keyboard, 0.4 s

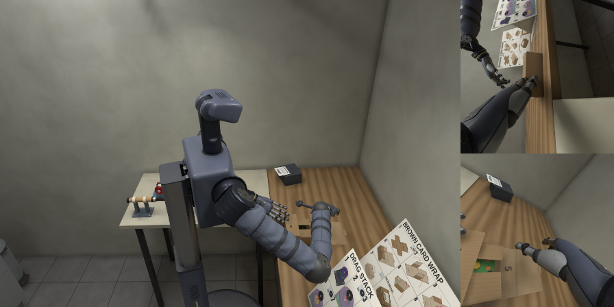R 372 1064 1089, 8 99 13, 52 -15 84, 28, tips 76 61 103, 19 125 114, 4 83 123, -15 95 120, -34 96 102. L 164 1162 1260, 63 72 30, -56 15 81, 30, tips 56 -104 74, 26 -145 95, 5 -152 103, -18 -145 97, -40 -123 85. Base. Camera 1192, -3 52 85, 100 6 0

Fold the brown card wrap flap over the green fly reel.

R> z44 thumb -42 -41 5 index -1 -8 4 middle 1 -12 -25 ring 3 -22 -37 little 8 -28 -35 L> x7 index -1 -2 -2 middle 1 -1 0
